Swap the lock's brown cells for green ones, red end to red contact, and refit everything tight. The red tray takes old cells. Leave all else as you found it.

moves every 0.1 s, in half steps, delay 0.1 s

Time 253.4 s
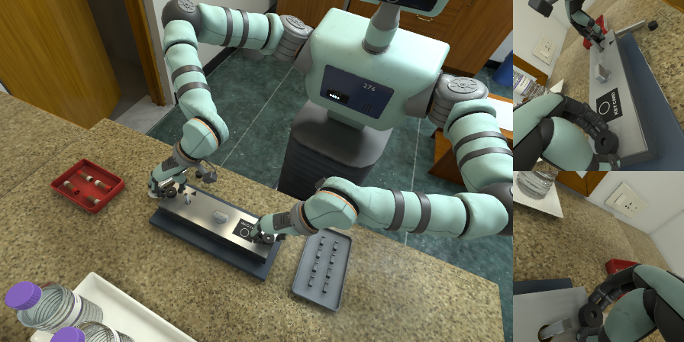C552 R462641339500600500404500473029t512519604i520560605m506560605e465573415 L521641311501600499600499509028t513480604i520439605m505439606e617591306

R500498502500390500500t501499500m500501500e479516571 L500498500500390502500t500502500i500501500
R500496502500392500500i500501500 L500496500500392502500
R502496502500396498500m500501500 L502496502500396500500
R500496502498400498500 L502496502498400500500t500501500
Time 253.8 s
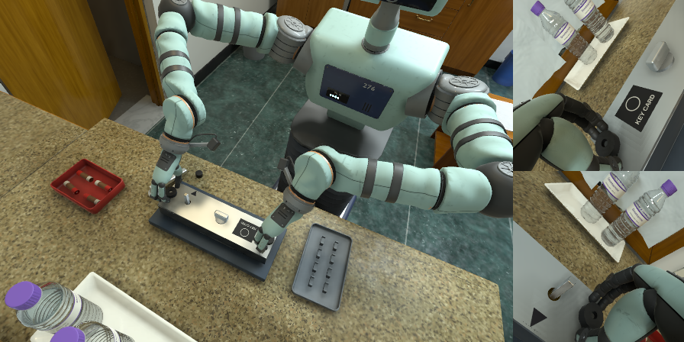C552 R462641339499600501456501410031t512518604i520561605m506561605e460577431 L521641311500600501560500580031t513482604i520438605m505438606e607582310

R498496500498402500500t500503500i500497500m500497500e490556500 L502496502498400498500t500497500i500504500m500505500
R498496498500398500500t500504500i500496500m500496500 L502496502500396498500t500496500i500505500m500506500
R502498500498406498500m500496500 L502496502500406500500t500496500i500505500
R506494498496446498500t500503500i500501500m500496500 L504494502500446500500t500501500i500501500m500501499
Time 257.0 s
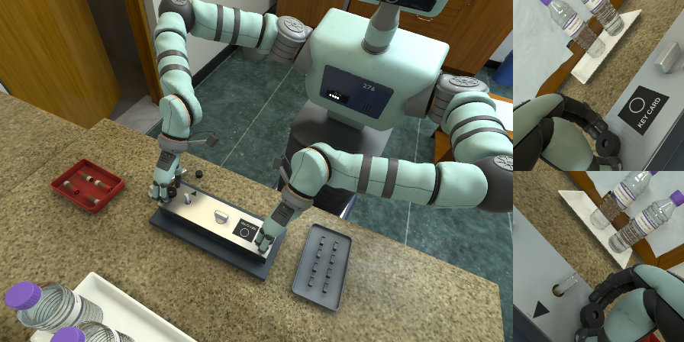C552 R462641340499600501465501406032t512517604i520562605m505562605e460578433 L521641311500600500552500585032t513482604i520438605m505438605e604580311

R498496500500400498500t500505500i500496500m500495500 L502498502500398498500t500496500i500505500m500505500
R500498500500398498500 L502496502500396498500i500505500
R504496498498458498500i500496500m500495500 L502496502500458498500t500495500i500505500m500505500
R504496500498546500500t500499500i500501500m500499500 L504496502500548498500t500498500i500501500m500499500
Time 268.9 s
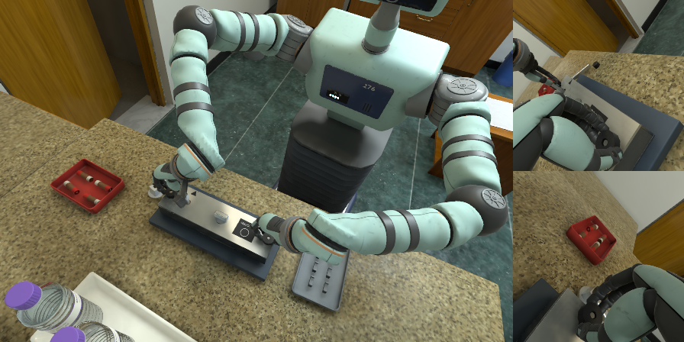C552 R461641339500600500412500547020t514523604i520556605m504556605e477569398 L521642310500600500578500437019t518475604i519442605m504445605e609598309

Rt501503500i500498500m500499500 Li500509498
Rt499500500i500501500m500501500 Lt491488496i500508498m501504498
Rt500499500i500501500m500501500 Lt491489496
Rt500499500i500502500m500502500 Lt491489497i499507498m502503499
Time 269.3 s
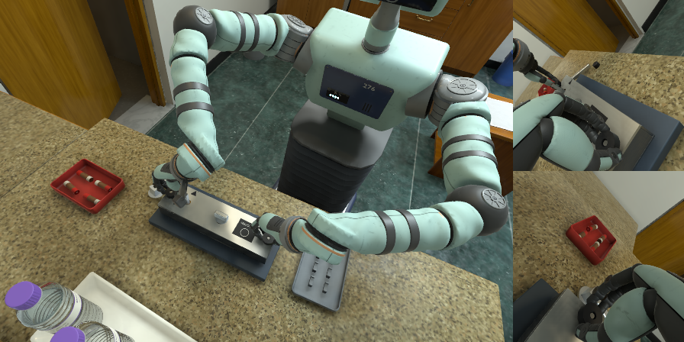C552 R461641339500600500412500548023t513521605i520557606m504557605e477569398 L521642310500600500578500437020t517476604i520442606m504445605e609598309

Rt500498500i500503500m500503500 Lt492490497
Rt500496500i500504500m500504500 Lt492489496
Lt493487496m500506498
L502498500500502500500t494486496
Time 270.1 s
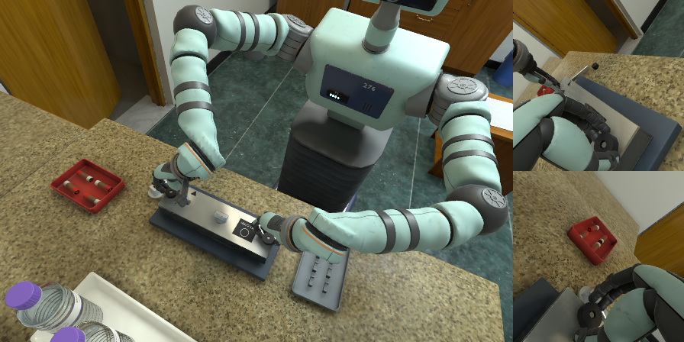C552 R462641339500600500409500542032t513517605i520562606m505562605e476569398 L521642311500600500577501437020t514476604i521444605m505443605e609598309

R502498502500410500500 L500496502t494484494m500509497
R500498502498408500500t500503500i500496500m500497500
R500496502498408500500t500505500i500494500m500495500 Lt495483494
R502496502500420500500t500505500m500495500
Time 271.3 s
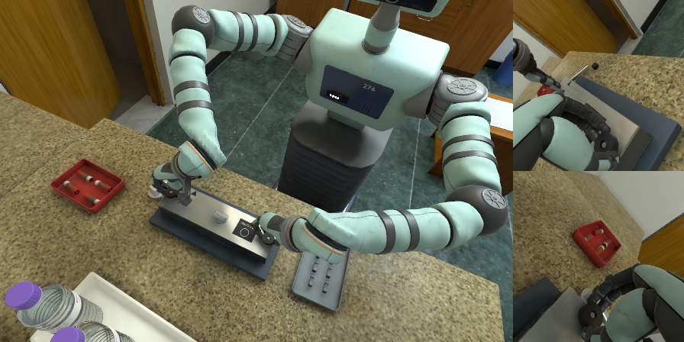C552 R462641339500600500411500546019t507524603i521556605m505556604e476570398 L521642311500600500577500437020t514476604i521444605m505443605e609598309

R502496502500504500500i497490497
Rt511515496i497491498m500494498
Rt511514496
Rt509510498i498494499m500496499 Lt496487496i499505499m500506498
R500496500t503503499i500497499m500498499 Lt498496499i500502500m500502499
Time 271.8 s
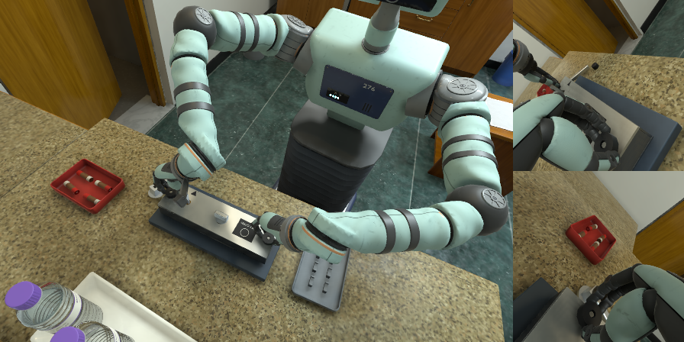C552 R462641339500600500412500547019t508524604i521557606m505556605e476570398 L521642311500600500577500437020t514476604i521444605m505443605e609598309

Rt499500500i500500499m500501500 Lt500501500i500499500m500499500
Rt500499500i500501500 Lt500501500i500499500m500499500
Rt500499500i500502500m500502500 Lt499502500i500498500m500498500
Rt501498500i500503500m500502500 Lt499502500i500498500m500497500
Rt502495500i500504500m500505500 Lt499505500i500495500m500496500
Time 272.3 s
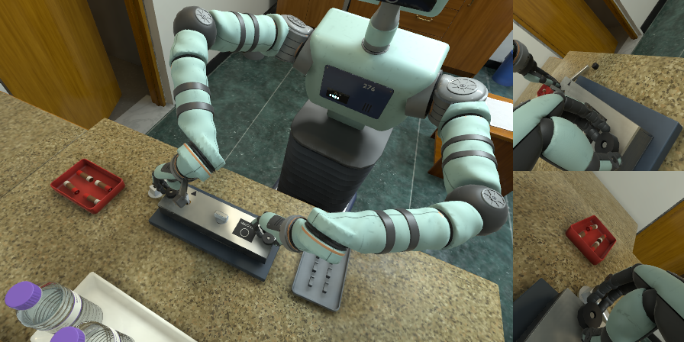C552 R461641339500600500412500548024t507522604i521559605m505558605e476570398 L521642311500600500577500437026t514479604i521442605m505440605e609598309

R502496502t504494500m500505500 Lt499505500i499496500
Rt504496501m500503500 Lt499504500
Rt504498501i499501500 Lt499502500
R502494502i499501500 L502494502
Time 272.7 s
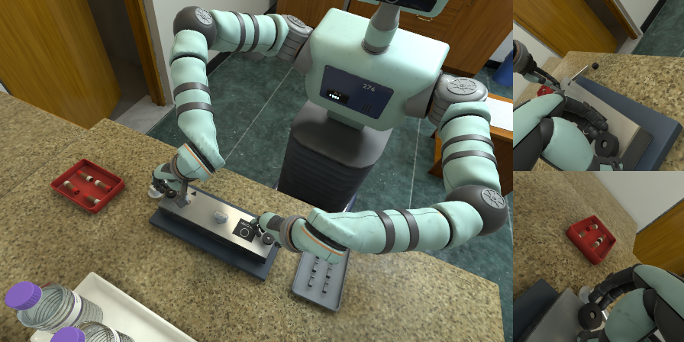C552 R462641339500600500412500548033t510517604i521562605m505563605e476570398 L521642311500600500577500437034t514484604i520438605m505437605e609598309

R502478502500496500500 L502480502
R502462502500490500500t501502500i500499500m500498500 L502464502500494500500t499497500i500503500m500503500
R502462504502468500500t501506499i500497500m500499500 L504466502500470500500t499495500i500505500m500505500
R500470504504444500500t500501500i500498500 L504474502500446500500t500495500i500505500e532464491
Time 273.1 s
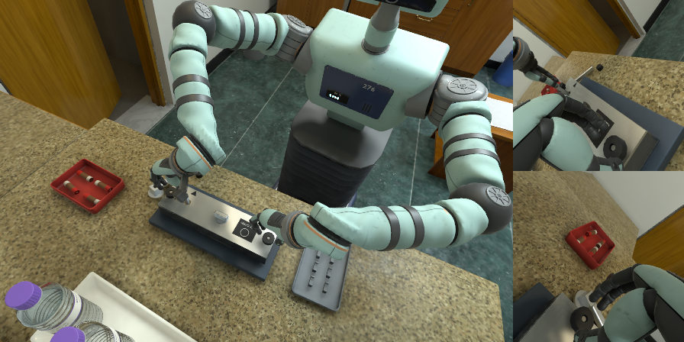C552 R462636339500600500409500541032t512517605i520562605m505562605e476568399 L521637311500600500581500441031t513483604i520439605m505439605e609596308

R498472504504432498500m500499500 L502478502500436500500t500495500i500505500m500505500
R496472506504432498500 L502478502500434500500t500498500i500501500m500501500
R492478508504432500500 L502480502500434500500t501491498i499504499m500504499
R490480510502432500500 L502478502500434500500t500499500i500501500m500501500
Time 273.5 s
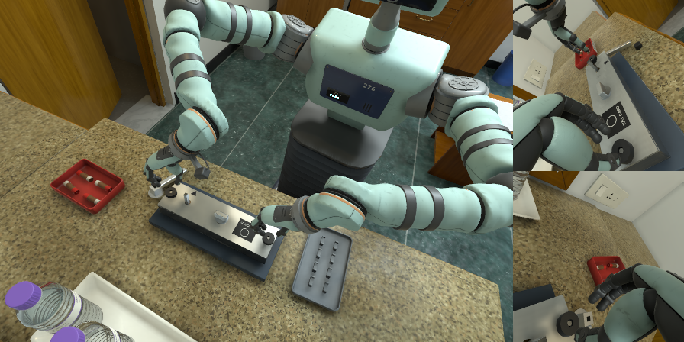C552 R461631340500600504400500492030t512518605i520560605m505561605e469567410 L521633311500600500599500486022t513478604i520444605m505443605e616586307

R487486514502432502500 L500478502500434500500t500493498i499504499m500504499
R485494515504432502500e476518561 L502478502500432500500t499503501i500499501m500499501
R483502515504432502500e484518555 L502478502500432500500
R485508515502432502500 L502478502500434502500
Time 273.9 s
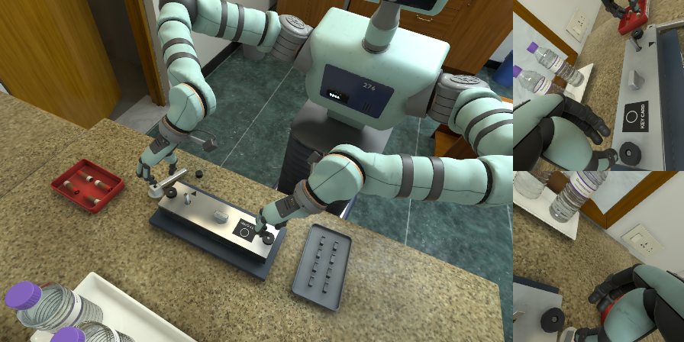C552 R457629343495600505422500437030t512518605i520560605m505561605e462571428 L521628311500600500591500542018t513475604i520445606m505445605e615570311

R485512515502432502500 L502480502500434502500
R485510513502432502500 L500478502500432500500
R489512514502432502500 L502478502500432500500
R489514514502432504500 L502480502500438500500
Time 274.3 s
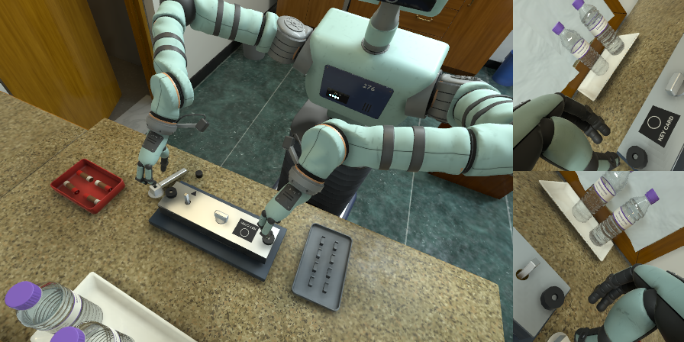C552 R453632345492600504458500409030t512518605i520560605m505561605e460575438 L521625311500600500563500577020t512477605i520444606m505444606e609563315

R490516512502432504500 L502486502500462500500
R490516510500432504500
R492516510500432504500
R492516510500430506500
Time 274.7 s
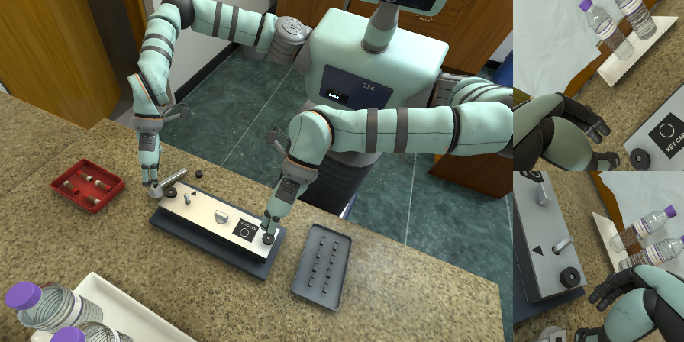C552 R450637348488599498515500401030t512518605i520560605m505561605e459580443 L521623311500600499544501590020t512477605i520444606m505444606e603558320

R492516510498430506500
R494518512498430504500
R494518510498432504500e497532466
R496516508498436502500
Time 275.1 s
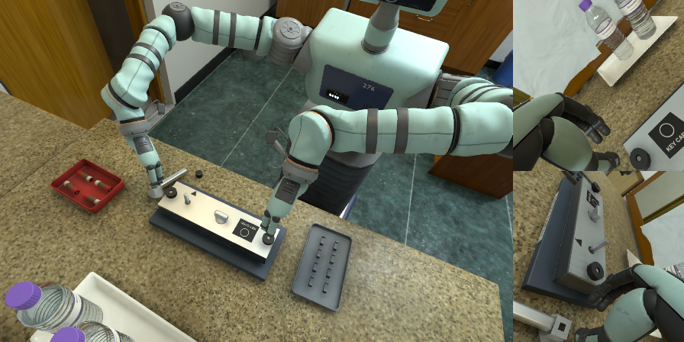C552 R448641350488599491558500419030t512518605i520560605m505561605e458586441 L521623311500600499544501590020t512477605i520444606m505444606e603558320

R500508504498460502500
R502502502 L504498500
hold
hold
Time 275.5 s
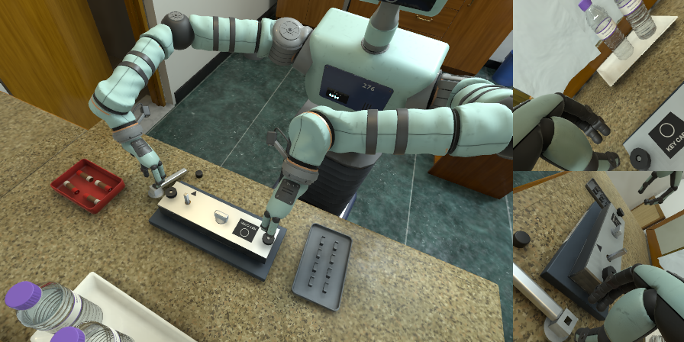C552 R447643350490599487576499435030t512518605i520560605m505561605e458590437 L521623311500600499544501590020t512477605i520444606m505444606e603558320

R502514502502498500500
R502534502
R502536500
R500530502500498502500
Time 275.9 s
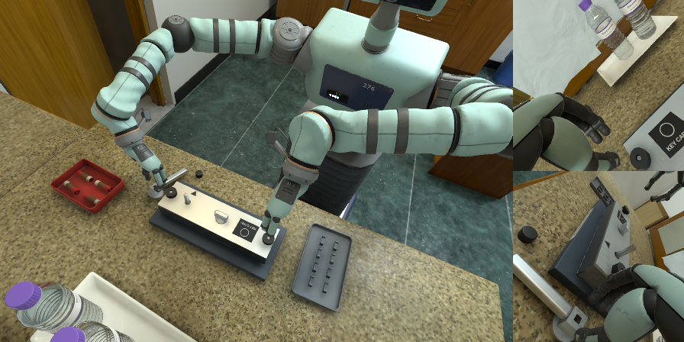C552 R447649350490599488577500436030t512518605i520560605m505561605e458592436 L521623311500600499544501590020t512477605i520444606m505444606e603558320

R502522502
R504516502t500503500i500497500m501498501
R504508502t500505500i500495500m501496501
R502502500t500505500i500495500m500496500
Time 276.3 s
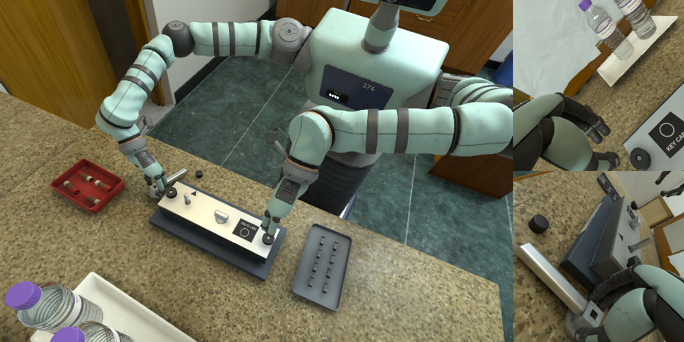C552 R447654350490599488577500436028t512519605i520559605m505560605e458595435 L521623311500600499544501590020t512477605i520444606m505444606e603558320

Rt500505500i500495500m500494500
Rt500504500i500495500m500494500
R504496502t500499500i500499500m500495500
Rt501506499i499497499m500498499
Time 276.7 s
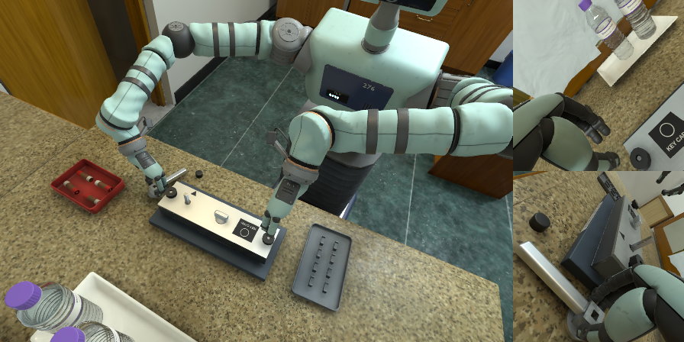C552 R447654350490599488577500436019t512522605i520554606m506554606e458595435 L521623311500600499544501590020t512477605i520444606m505444606e603558320

Rt502517495i499493498m499494497
Rt503527490i498488496m499490495
Rt503527489i498487495m499488494
Rt503527489i498485495m499487494
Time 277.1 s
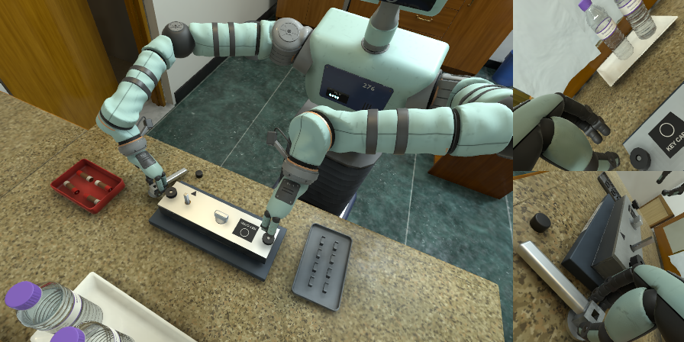C552 R447655350490599488577500436017t513525604i520554605m505554605e458595435 L521623311500600499544501590020t512477605i520444606m505444606e603558320

hold
Rm500487494
hold
R502492500
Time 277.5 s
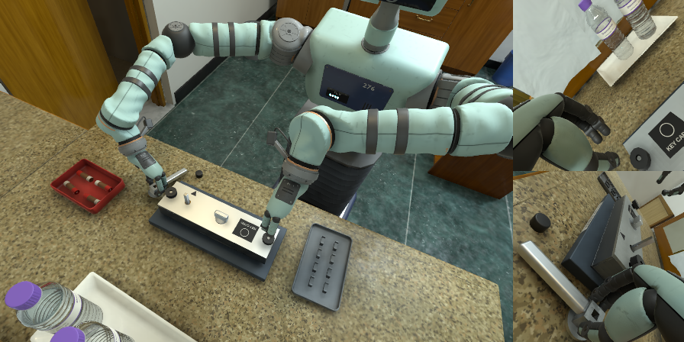C552 R447655350490599488577500436016t513525604i520553606m505553605e458595435 L521623311500600499544501590020t512477605i520444606m505444606e603558320

R502470500
R506440500502498498500
R516412493508492492500
R529396481516486489500e508482444
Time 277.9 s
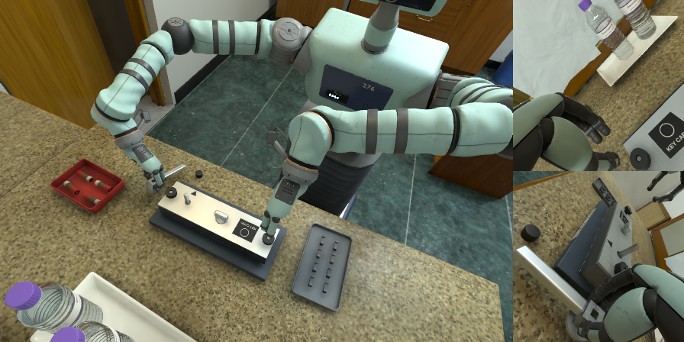C552 R447646350491599489578500438016t513525604i520553606m506553605e458593435 L521623311500600499544501590020t512477605i520444606m505444606e603558320

R551398466521482487500e513496420
R572412453521480487500e522506405
R588436441521480487500e532516393
R592464441520484489500e540518393
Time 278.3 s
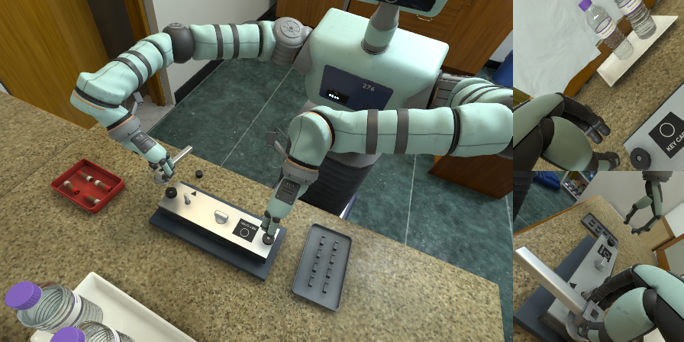C552 R460626342502600503586500449016t513524604i520553606m506553605e460590421 L521623311500600499544501590020t512477605i520444606m505444606e603558320

R568502460514488493500e533526423
R537526481508492494500e524532457
R514522497
R504504500
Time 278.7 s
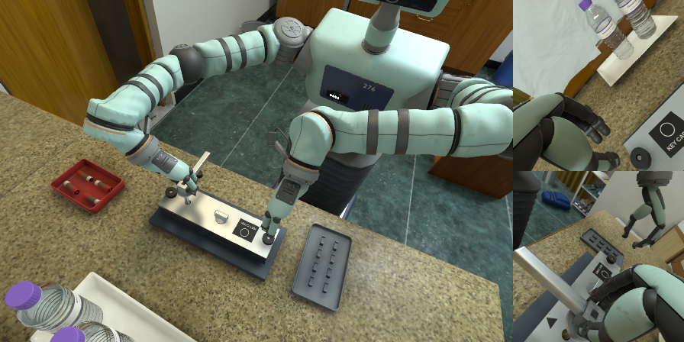C552 R472628335506599513590500456016t513525604i520553606m506553605e467596406 L521623311500600499544501590020t512477605i520444606m505444606e603558320

R504498502
hold
hold
R502500500496502504500
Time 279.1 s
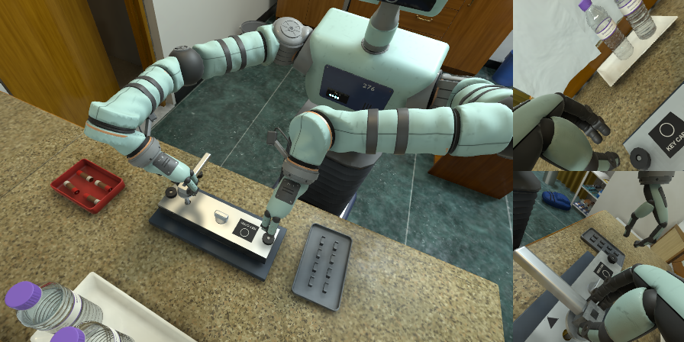C552 R472628335506599513590500456016t513525604i520553606m506553605e467597406 L521623311500600499544501590020t512477605i520444606m505444606e603558320

R500506500490502506500
R500510502
R502514502
R504514500
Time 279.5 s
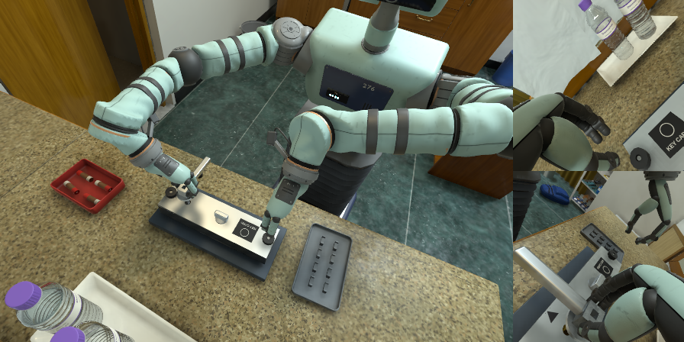C552 R472631334504600508590500456016t513524604i520553606m506553605e466598408 L521623311500600499544501590020t512477605i520444606m505444606e603558320

R504512502
R502506502
hold
hold
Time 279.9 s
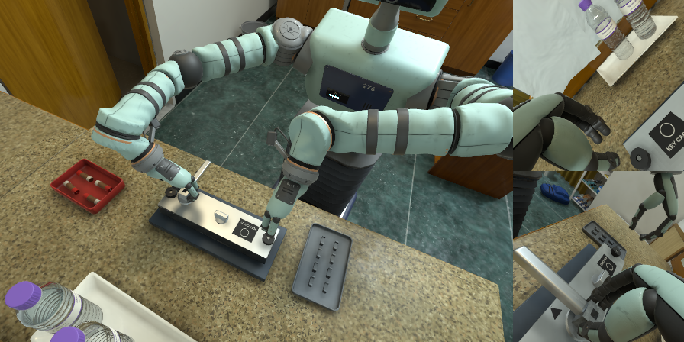C552 R472634334504600508590500456016t513525604i520553606m506553605e466600408 L521623311500600499544501590020t512477605i520444606m505444606e603558320

R504508502
R504518502
R502522502
R502520502
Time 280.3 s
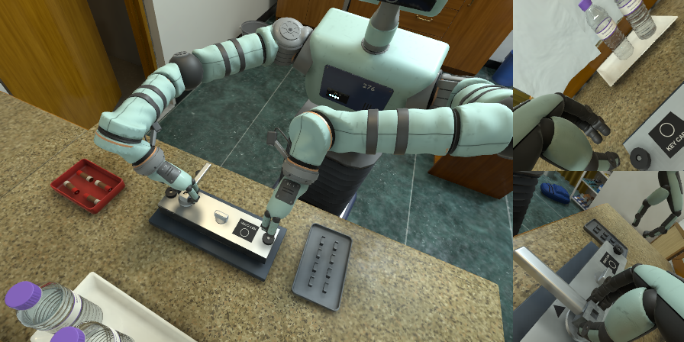C552 R472637334504600508590500456016t513525604i520553606m506553605e466602408 L521623311500600499544501590020t512477605i520444606m505444606e603558320

R502510502
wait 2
Rt501514496i499493498m499493498
Rt501500500i500499500m500499500
Rt500499500i500501500m500501500
Rt500499500i500501500m500501500
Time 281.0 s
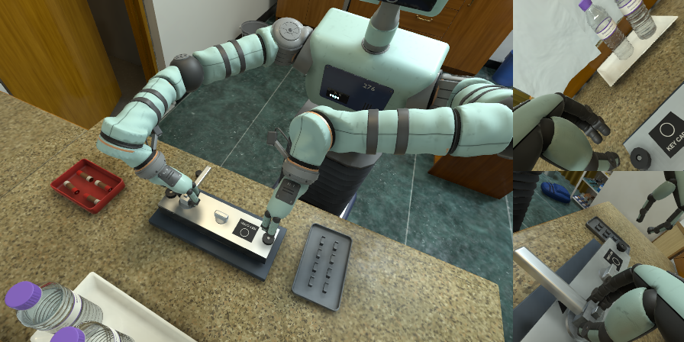C552 R472639334504600508590500456018t513524605i521554606m506554606e466603408 L521623311500600499544501590020t512477605i520444606m505444606e603558320

Rt500498500i500502500m500502500
Rt500498500i500502500m500502500
Rt500494499i499507499m500506499
R504496502t500496500i499505499
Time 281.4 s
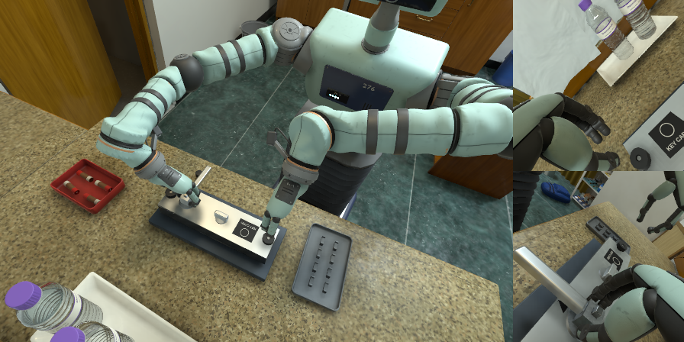C552 R472639334504600509590500456023t513521605i521557606m506557606e466603408 L521623311500600499544501590020t512477605i520444606m505444606e603558320

Rm500503500
hold
R504486502i500499500
R504464502i500499500
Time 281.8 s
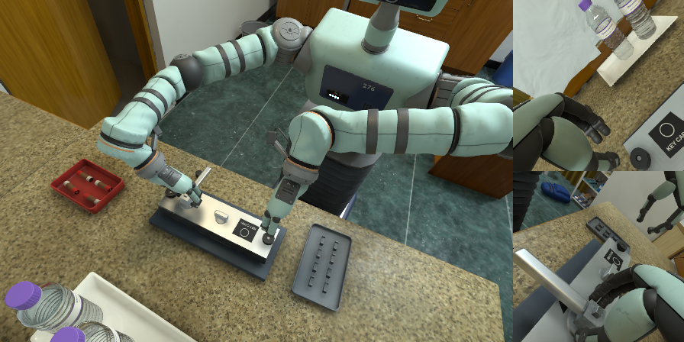C552 R472639334504600509590500456031t512518605i520561605m506561605e466603408 L521623311500600499544501590020t512477605i520444606m505444606e603558320

R499452514498506502500t500501500m499499500
R491456536496516502500
R478478559496524502500
R461508577496528502500
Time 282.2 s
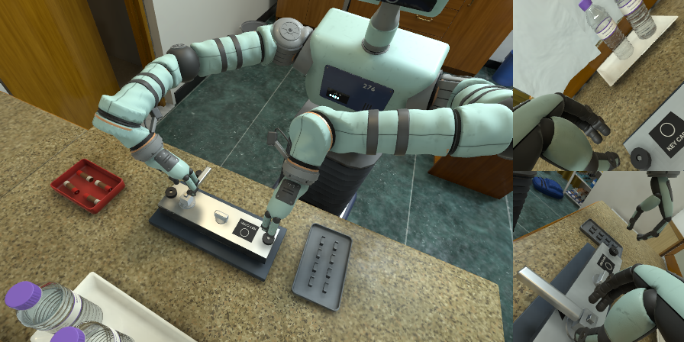C552 R470631339504600506586500448030t513518605i520560605m505560605e463600414 L521623311500600499544501590020t512477605i520444606m505444606e603558320

R459534585496530502500
R473546587496532504500
R505548580496532504500
R542544568498530504500
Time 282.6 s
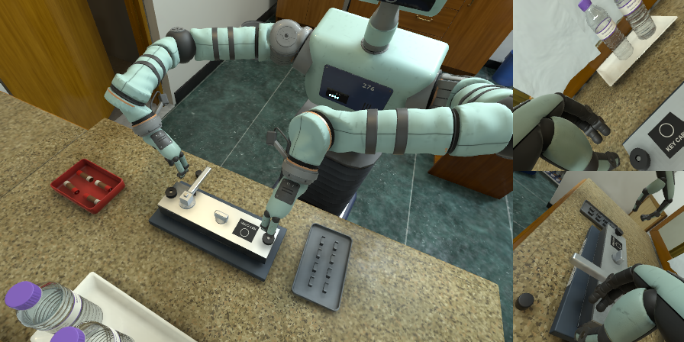C552 R462639358502600502571500429029t513518605i520560605m505560605e458601439 L521623311500600499544501590020t512477605i520444606m505444606e603558320

R556534550498524504500e505478568
R551522530498518502500
R535510515500512500500
R518500507500504498500
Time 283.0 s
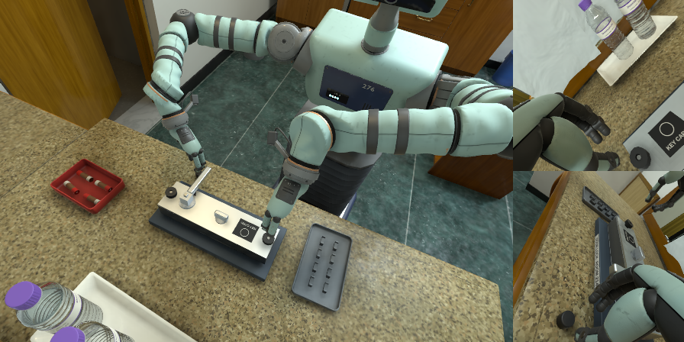C552 R473647367499600500557501418029t513518605i520560605m505560605e458597457 L521623311500600499544501590020t512477605i520444606m505444606e603558320

hold
R502498500
hold
R502506500
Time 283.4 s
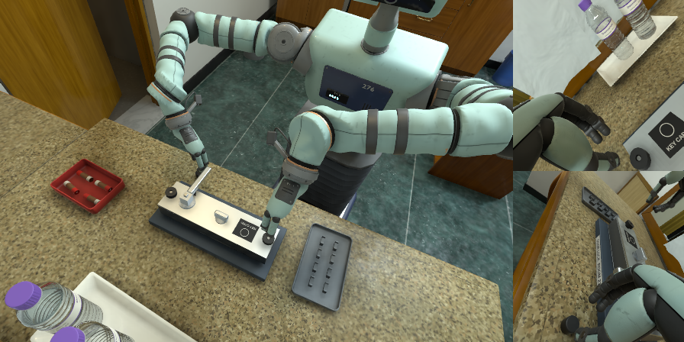C552 R473647368500600500557500418029t513518605i520560605m505560605e459596458 L521623311500600499544501590020t512477605i520444606m505444606e603558320

R502524500
R502536498
R500534498
R502528500
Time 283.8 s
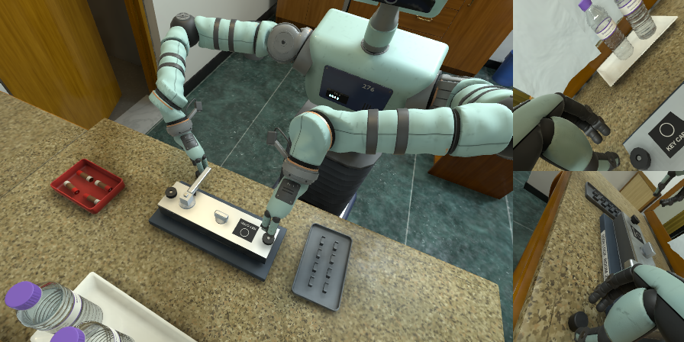C552 R473653367500600500557500418029t513518605i520560605m505560605e459599457 L521623311500600499544501590020t512477605i520444606m505444606e603558320

R504520502
R502512502t500505500i500496500m500495500
R502506500
Rt500505500i500496500m500495500
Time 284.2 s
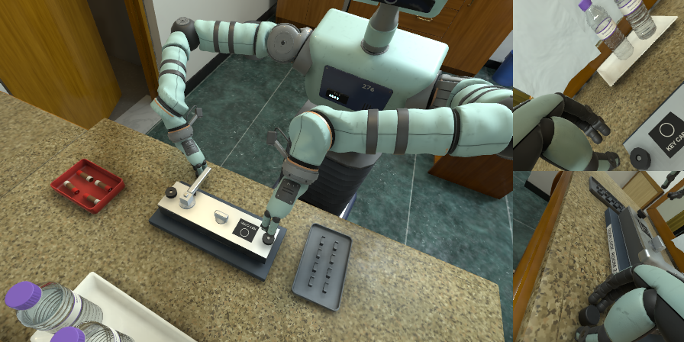C552 R473658367500600500557500418025t513521605i520559605m505558605e459602457 L521623311500600499544501590020t512477605i520444606m505444606e603558320

Rt500505500i500496500m500495500
Rt500505500i500496500m500495500
Rt500506500i500496500m500495500
Rt500501499i500495500m500499499
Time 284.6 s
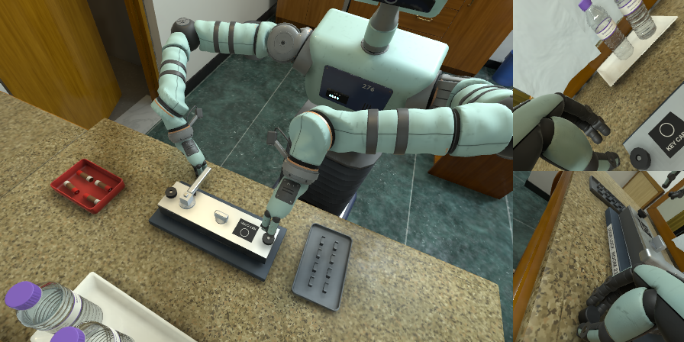C552 R473658367500600500557500418017t513523605i520554605m505553606e459602457 L521623311500600499544501590020t512477605i520444606m505444606e603558320

R500484500500498500500t500504499i500499500m500498499
R498460500500494500500t500508498i500499499m500497498
R486434493500488500500t501512497i499497499m500495498
R467414485500478500500t501514496i499495498m500494498
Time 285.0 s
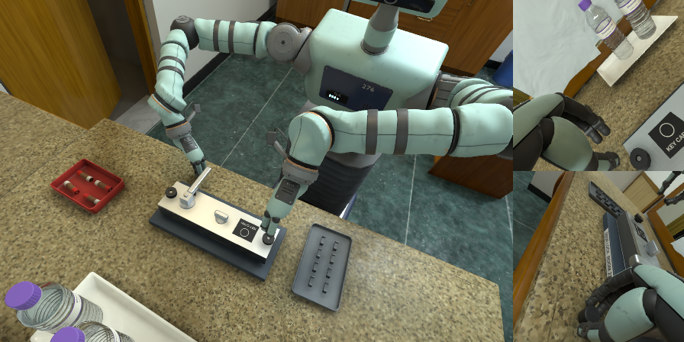C552 R472653367500600500560500420015t513525605i520553605m505552605e459601457 L521623311500600499544501590020t512477605i520444606m505444606e603558320

R455406468500472500500
R452412450500470502500t501511497i499494498
R473424431500470502500
R509436416500470500500
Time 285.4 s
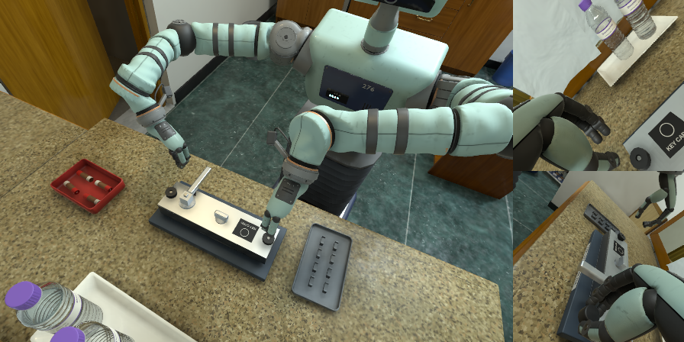C552 R462634358500600500575500434014t513526605i520553605m505552605e457599445 L521623311500600499544501590020t512477605i520444606m505444606e603558320

R537452407500470502500
R552472406500472502500
R545498426500478502500
R524524459498486502500
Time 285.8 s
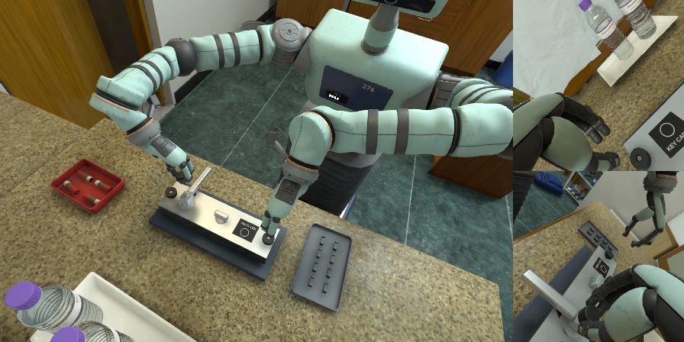C552 R470626338500600501588500453014t513526605i520553605m505552605e461598418 L521623311500600499544501590020t512477605i520444606m505444606e603558320

R509528486
hold
R504500502500500500500
hold
